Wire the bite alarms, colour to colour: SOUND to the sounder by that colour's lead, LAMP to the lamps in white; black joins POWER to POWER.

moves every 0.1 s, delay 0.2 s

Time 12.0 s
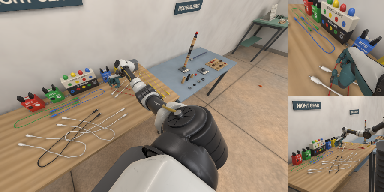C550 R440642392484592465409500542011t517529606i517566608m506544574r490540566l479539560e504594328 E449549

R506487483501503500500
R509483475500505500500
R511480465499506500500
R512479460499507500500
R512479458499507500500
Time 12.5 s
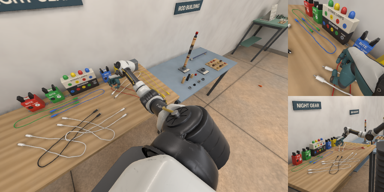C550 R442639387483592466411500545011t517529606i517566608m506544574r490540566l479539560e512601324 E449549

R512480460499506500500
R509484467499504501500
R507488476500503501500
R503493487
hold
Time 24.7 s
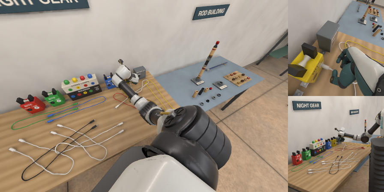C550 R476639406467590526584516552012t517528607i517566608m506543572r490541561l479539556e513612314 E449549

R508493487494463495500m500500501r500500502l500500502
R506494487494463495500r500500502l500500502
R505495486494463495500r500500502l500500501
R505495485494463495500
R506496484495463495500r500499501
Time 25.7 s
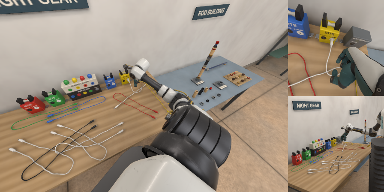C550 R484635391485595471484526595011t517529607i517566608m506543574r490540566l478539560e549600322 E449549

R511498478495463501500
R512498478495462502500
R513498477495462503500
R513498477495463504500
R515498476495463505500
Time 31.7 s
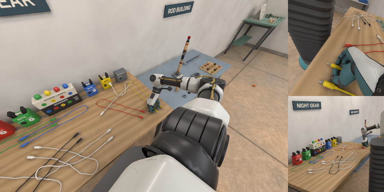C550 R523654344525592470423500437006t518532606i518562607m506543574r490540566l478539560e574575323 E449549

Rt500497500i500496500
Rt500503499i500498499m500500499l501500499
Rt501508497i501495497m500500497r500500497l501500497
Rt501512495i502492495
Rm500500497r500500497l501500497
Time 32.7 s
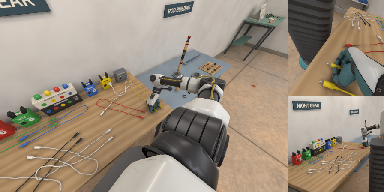C550 R523654344525592470422500437000t518535605i520556607m506544569r490540561l479539555e574575323 E449549

R496488503499499499500m500500497r500501498l500501498
R492475507497499498500t501509496i501492496
R484458516496502498500t500505498i500495498m500501498r499501498
R478447524497507498500t500504498i500496498l500501499
R471442533499514498500m500501499r500501499
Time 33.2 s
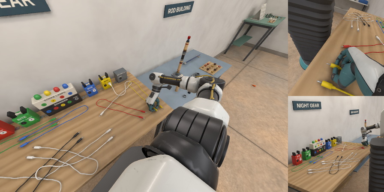C550 R521650345526591468423500436000t518535606i520556607m506544564r490541557l479540552e573575324 E449549

R468445538501521497500t501505497i501495497r500502499l500501500
R464450543502528498500t501506497i501493496l500501500
R463456546503533499500t501508496i501492495
R461461548503536500500t501509496i501491495
R461466549503537501500t501510495i502491495
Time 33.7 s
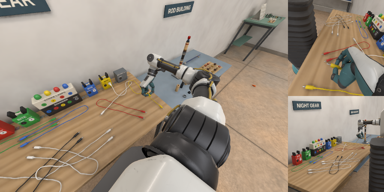C550 R508626361520590461409502458001t518535606i519556608m506545563r490543556l478541551e566572329 E449549

R461471548502534502500i502490495
R463476544502528502500t501512494i502489494
R470481532502518501500
R479487520502510500500
R490493509
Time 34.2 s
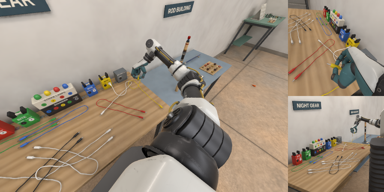C550 R489610384496591459401501512001t518535606i519556607m506545563r490543556l478542551e554578334 E449549

R496496503t501508496i501492496
R500498499501500500500t501505498i501495498
hold
hold
hold
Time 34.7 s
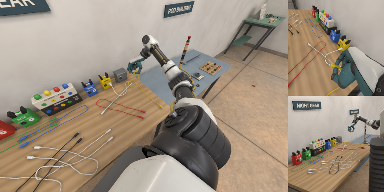C550 R484607390493592461402501520001t517535606i519556608m506545563r490543556l478542551e546580335 E449549

B501502504
B502507515
B504516531
B506524547
B507530560
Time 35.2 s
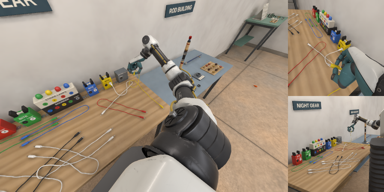C550 R484607389492592461402500520001t518534606i519556608m506545563r490543556l478542551e545580335 E449549

B508534569
B508537573
B508536571
B508533566
B507528557
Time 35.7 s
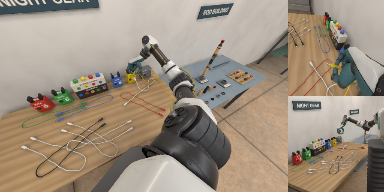C550 R484607389493592462402501520001t518534606i519556608m506545563r490543556l478542551e547580335 E449549

B505521544
B503514529
hold
hold
hold
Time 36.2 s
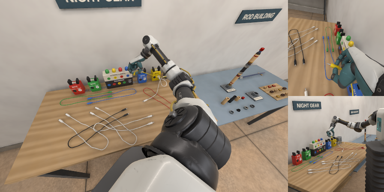C550 R485607390493592462402501520001t518534606i519556608m506545563r490543556l478542551e548580336 E449549

hold
hold
hold
hold
hold
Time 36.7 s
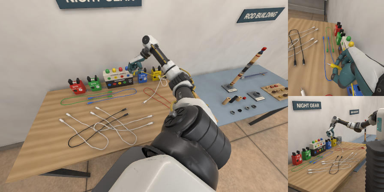C550 R484607389493592461402501520001t518534606i519556608m506545563r490543556l478542551e546580335 E449549

hold
R505502500501505498500
R510506502501511495500
R515509505500519490500
R517509508498526486500
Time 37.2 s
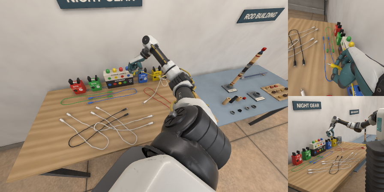C550 R484608390493592462402501522001t518534606i519556608m506545563r490543556l478542551e547580335 E449549

R517510511498531483500
R516510511499533483500
R515510511500534484500t501506497i501494497
R514509509501535486500t501508497i501493496
R511510507503535488500t501509496i501492495
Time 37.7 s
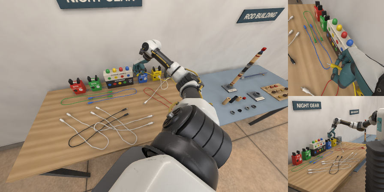C550 R492613394497592462423522559001t518534606i519556608m506545563r490543556l478542551e555579333 E449549

R508510505504536490500t502510495i502491495
R507509504505536492500t502511494i502490494
R507508504507537495500t501512494i502489494
R510507504508536496500t501512494
R513508504509537498500
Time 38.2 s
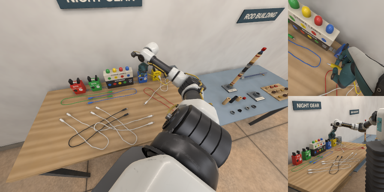C550 R497618399494595468474529592001t518535606i519556608m506545563r490543556l478542551e558583330 E449549

R517508504510536499500
R520510504511536499500
R525513503511536500500t502510495i502490494
R528515503511536501500t501509496i501492495
R531517502512536502500t501507496i501493496
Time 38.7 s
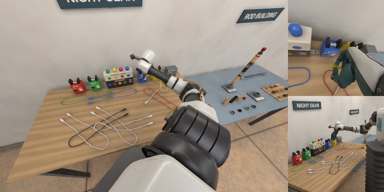C550 R504623402484598489532515594000t518535606i519556608m506545563r490543556l478542551e559588326 E449549

R533518501512536502500t501505497i501495497
R533520501512536503500
R533521502513534504500t501506497i501494497
R532523505512532505500t500506498i501495498
R530525509510528505500
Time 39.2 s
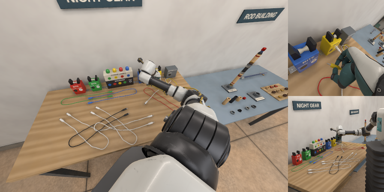C550 R518632405483597519579502561001t518534606i519556608m506545563r490543556l478542551e561595320 E449549

R521522512506519504500i501495497
R513518512503510502500
R505509507t501506497i501494497
hold
hold
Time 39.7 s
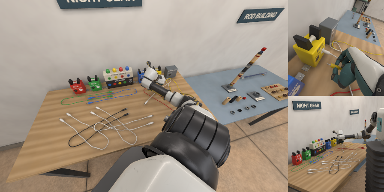C550 R531643410488592537596502527001t518534606i519556608m506545563r490543556l478542551e556601317 E449549

hold
hold
R498498506500502500500
R496497512500503500500
R494497516500503500500
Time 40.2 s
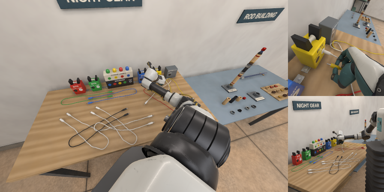C550 R531644411488592537596502526001t518534606i519556608m506545563r490543556l478542551e556602317 E449549

R494498515
R496498512
R498498509500500500500
R498498506
R498498505
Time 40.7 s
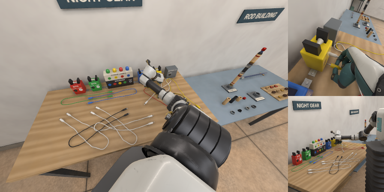C550 R530644417489592537597502523001t518534606i519556608m506545563r490543556l478542551e545604320 E449549

hold
Ri501494497
Rt501508496i502493496
Rt501509496i502492496
Rt501510495i502491495
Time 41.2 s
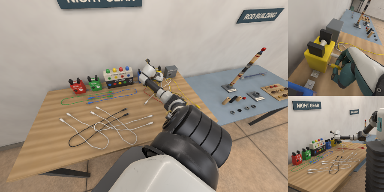C550 R529644420489592537597502523001t518534606i519556608m506545563r490543556l478542551e542604321 E449549

Rt502516491i503485491m500500501r500500501
R499499502t503523485i504479484
R499499504500500500500t504524484
R497498505500502500500t504524484i505478483m500500499
R497498508499504500500r500500499
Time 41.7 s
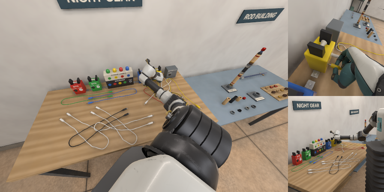C550 R529644420490592537597502523000t517535606i519555608m506545563r490543556l478542551e542604321 E449549

R496498509499505500500
R496498509499504500500
R495498510
R496498509
hold
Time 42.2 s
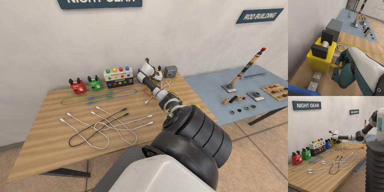C550 R528644422493593537599501517000t516535606i519556608m506545563r490543556l478542551e535603324 E449549

R497498506500500501500
hold
hold
R498498502t504518489i504482488
R500498500500500500500t501507497i501493497
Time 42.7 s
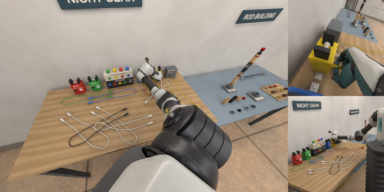C550 R528644423493593536599501515000t516536606i519556608m506545563r490543556l478542551e532603326 E449549

R500498499t500499500i500501500
R499497498t500497501i500503500
R495492494t500495501i499505500
R490485487500499500500t501491501i499510499m500499505r500498504l501498502
R479481472500498498500t502496500i499509499m500499506r500499503l500499503
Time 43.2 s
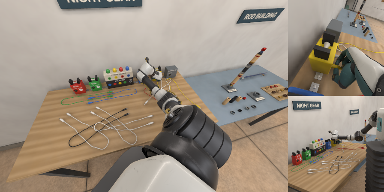C550 R528644422493593536599501515002t515534606i518557608m506545563r490543556l478542551e534603324 E449549

R468481459499495497500t502499499i500505498m500500506r500498506l501498506
R455483457499492498500i500500499m500500506r500500504
R448482465500489501500i500498500m500500505r500500504l500500502
R441485474501486502500m500500504r500500502l500500502
R438488480501484503500t500497500i500502500r500500502
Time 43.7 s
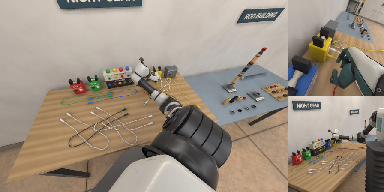C550 R517637409494593535598499521013t517528606i517568607m506544570r490541562l479539557e536608318 E449549

R435493482501483502500r500500502
R435495482501484502500i500502500l500500501
R435498481500484501500r500499501
R435498481500485501500
R442498482500488500500
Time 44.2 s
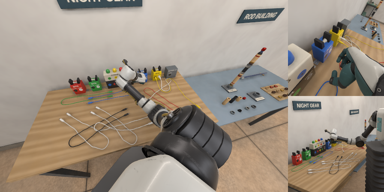C550 R487632399482592534590501544016t517526606i517569607m506544574r490541565l478539559e519615311 E449549

R449498482501492500500
R462497485501495500500
R474497489
R487498494500499500500
hold
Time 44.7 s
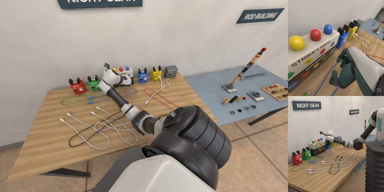C550 R461632391476592530580501559016t517525606i517569607m506544574r490540566l478539559e499616302 E449549

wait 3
R500498498
hold
hold
R501498498
hold
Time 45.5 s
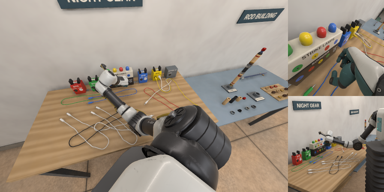C550 R458632390476592530580501560016t517525606i517569607m506544574r490540566l478539559e496615301 E449549

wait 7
R490499494500499500500
R478500490500496500500
R460502483500491500500
R448504478500486500500
R439505475500482501500
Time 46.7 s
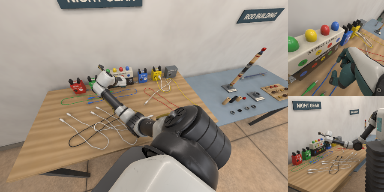C550 R452632388475592529578501563016t517525606i517569607m506544574r490540566l478539559e493615300 E449549

R437506474500479501500
R437508476499478502500
R437510478500479502500
R442513478500483501500
R451513477502489500500
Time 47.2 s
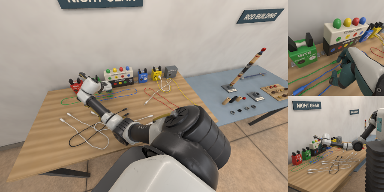C550 R423636377467592519555503584016t517525606i517569607m506544574r490540566l478539559e480612290 E449549

R464513480502494500500
R477510485503498500500
R490506492
hold
R500499499
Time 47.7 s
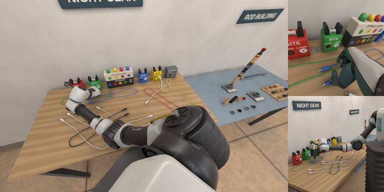C550 R405643368465592517543500590016t517525606i517569607m506544574r490540566l478539559e472607285 E449549

hold
hold
R497500501500494500500t500501500i500499500
R494502503499487500500t500505499i500495499m500500498r500500499l501500499
R493504505498477500500t500502500i500499500m500499500r499500500l501500500
R493504505497470500500t500506498i501495498m500500498r500500499l500500499
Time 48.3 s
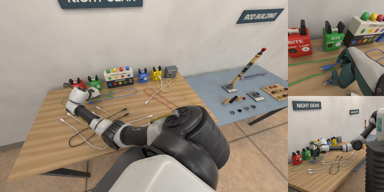C550 R403644369464592515539500592016t517526606i517568607m506544574r490540566l478539559e471607285 E449549

R493504506497466500500t500499500i500499500m500500501r500500501l500500501
R493504505497466501500t500503499i501495499m500500499r500500499l500500499
R492507505497470501500t500499501i500500501m500500501r500500501l500500501
R492511504497475500500t501504499i501495499m500500499r500500498l500500499
R494513503498484500500t500499501i499502501m500500502r500500501l500500501
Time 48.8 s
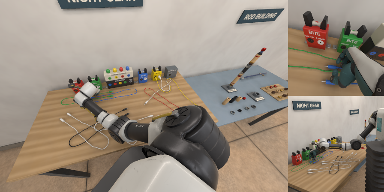C550 R400647371462592492491505599008t517530605i518563606m507543573r490540565l478539558e476609291 E449549

R497512501
R499507501
R499502502
R499499503501500500500l501500500
R499500503
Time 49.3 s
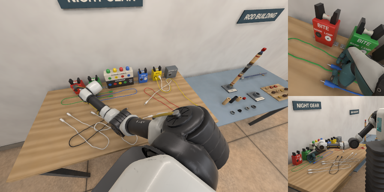C550 R397652372464592483472507596009t517530606i518565607m507543575r490540566l478539559e477606297 E449549

R499501502
R500501501t500505500i500495500
R500501499t500500501
R500501498t500499500i501495500
R500501498i501495500
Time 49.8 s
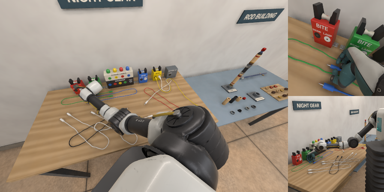C550 R397653374464592483472507596006t518532606i518562608m507543575r490540566l479539559e476604299 E449549

hold
Ri500496500
Ri500495500
hold
Ri500495500
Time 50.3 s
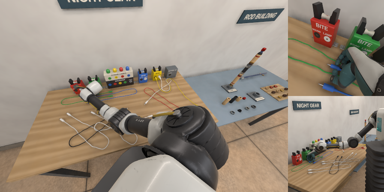C550 R397654374464592483472506596005t517530606i519557608m507543575r490540566l479539559e476604299 E449549

Rt500501500i500499500
Rt501507498i501495497m500500498r500500498l500500499
R500498497t501512495i502491494m500500497r500500497l500500497
Rt502515493i503487492m500500497r500500497
R500498498t501514493m500500497r500500497l501500497
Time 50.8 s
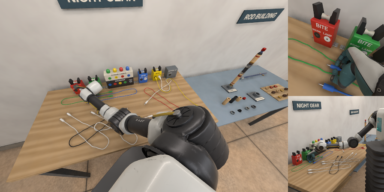C550 R397654374464592483472507596002t518532606i519554608m507543574r490540565l479539559e476604299 E449549

Ri503485491m500500497r500500497
Rt501514492m500500497r500500497l501501498
Rm500500497r500500497l500500498
hold
Ri503484490m500500497r500501497l500500498
